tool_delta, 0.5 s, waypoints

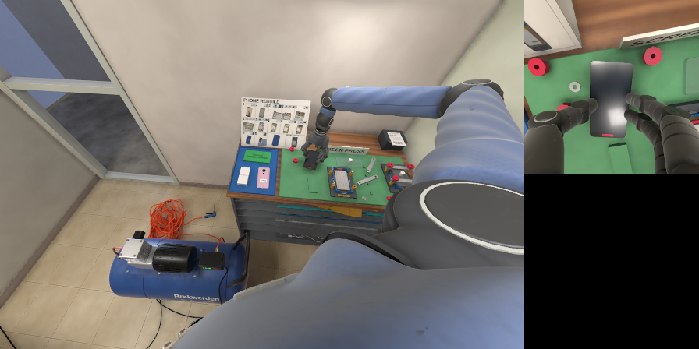R 290 820 759, 0 100 0, 94 0 -33, 46, tips 0 -35 177, 15 33 178, -15 33 178. Base. Head -28 52. Camera 878, 0 79 61, 100 0 0

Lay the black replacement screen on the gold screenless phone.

R483531450500500592485t500515496i500489497m500489498 B500500500 E500500
